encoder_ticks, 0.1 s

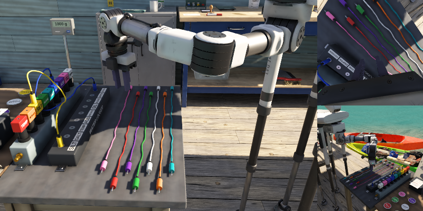R joints -31 92 85 98 -97 -94 -106, 724 -169 105, -7 -4 -100, -62 78 2, 32. Torso joints 623. Base. Camera 862 699 479, -26 -85 -46, -95 30 -1
1696,3090,3015,3158,945,974,844,32,623,0,0,2048

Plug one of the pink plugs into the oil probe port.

1733,3037,2989,3139,900,1006,718,32,622,0,0,2048
